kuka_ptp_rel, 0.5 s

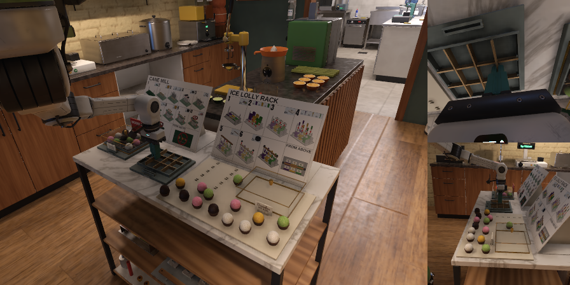R joints -83 63 92 62 -66 -76 2, 715 392 856, 0 0 -100, -27 96 0, 2. Torso joints 546. Base. Camera 279 -555 1450, 55 69 -47, 77 -64 -4

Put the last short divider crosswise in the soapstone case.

PTP_REL {A1 0.17, A2 -0.45, A3 -0.01, A4 -0.69, A5 0.26, A6 0.46, A7 0.37}
GRIP(0.0)
